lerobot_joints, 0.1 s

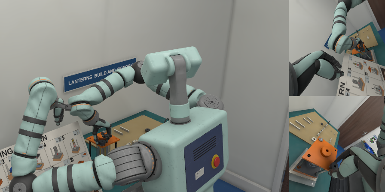R joints 121 20 -95 84 -111 138 -40, 408 2 170, 0 0 -100, -35 -94 0, 14, tips 13 21 105, 13 57 106, 5 37 62. L joints 60 52 8 123 139 -132 59, 425 200 324, 10 -14 -98, -58 80 -17, 9, tips 13 -29 105, 18 -50 105, 4 -50 106. Torso joints 202. Base. Camera -573 1013 957, 57 -73 -39, -78 -63 5
{"right_j1.pos": 121.0, "right_j2.pos": 20.3, "right_j3.pos": -94.7, "right_j4.pos": 84.2, "right_j5.pos": -110.8, "right_j6.pos": 138.5, "right_j7.pos": -39.6, "right_grip.pos": 17, "right_thumb_x.pos": 12.7, "right_thumb_y.pos": 20.6, "right_thumb_z.pos": 104.6, "right_index_x.pos": 13.0, "right_index_y.pos": 57.0, "right_index_z.pos": 105.8, "right_middle_x.pos": 5.1, "right_middle_y.pos": 36.8, "right_middle_z.pos": 62.1, "left_j1.pos": 60.3, "left_j2.pos": 51.7, "left_j3.pos": 8.3, "left_j4.pos": 122.6, "left_j5.pos": 138.7, "left_j6.pos": -132.0, "left_j7.pos": 59.3, "left_grip.pos": 11, "left_thumb_x.pos": 12.9, "left_thumb_y.pos": -29.0, "left_thumb_z.pos": 104.8, "left_index_x.pos": 17.7, "left_index_y.pos": -50.3, "left_index_z.pos": 105.5, "left_middle_x.pos": 3.5, "left_middle_y.pos": -49.9, "left_middle_z.pos": 105.6, "t1.pos": 202.0, "forward.pos": 0.0, "left.pos": 0.0, "turn_left.pos": 0.0}

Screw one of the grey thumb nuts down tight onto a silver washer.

{"right_j1.pos": 120.6, "right_j2.pos": 20.4, "right_j3.pos": -94.5, "right_j4.pos": 83.7, "right_j5.pos": -110.5, "right_j6.pos": 138.9, "right_j7.pos": -38.4, "right_grip.pos": 0, "right_thumb_x.pos": 12.7, "right_thumb_y.pos": 21.6, "right_thumb_z.pos": 104.6, "right_index_x.pos": 13.0, "right_index_y.pos": 53.1, "right_index_z.pos": 105.7, "right_middle_x.pos": 5.0, "right_middle_y.pos": 36.9, "right_middle_z.pos": 62.4, "left_j1.pos": 60.3, "left_j2.pos": 51.7, "left_j3.pos": 8.3, "left_j4.pos": 122.6, "left_j5.pos": 138.7, "left_j6.pos": -132.0, "left_j7.pos": 59.3, "left_grip.pos": 10, "left_thumb_x.pos": 12.9, "left_thumb_y.pos": -29.0, "left_thumb_z.pos": 104.9, "left_index_x.pos": 17.7, "left_index_y.pos": -50.4, "left_index_z.pos": 104.9, "left_middle_x.pos": 3.6, "left_middle_y.pos": -49.8, "left_middle_z.pos": 105.6, "t1.pos": 202.1, "forward.pos": 0.1, "left.pos": 0.1, "turn_left.pos": 0.0}
